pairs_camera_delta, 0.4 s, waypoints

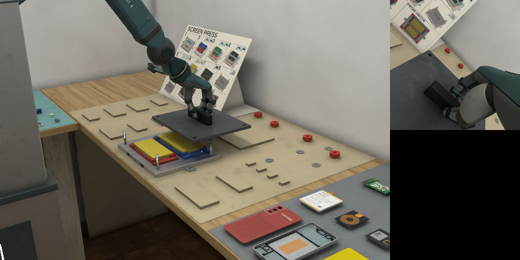R 13 -48 1403, 7 93 35, 85 -24 47, 12, tips 15 34 124, 24 61 125, 6 61 125. Base. Camera 568, -3 -93 -36

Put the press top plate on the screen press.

position x=-76 y=+13 z=-34 rotation rx=+0.2 ry=-0.3 rz=+0.6 grip=-12 thumb thumb_x=+3 thumb_y=+26 thumb_z=-12 index index_x=-2 index_y=-14 index_z=-6 middle middle_x=-1 middle_y=-14 middle_z=-7 | base forward=+0 left=+0 turn_left=+0.0
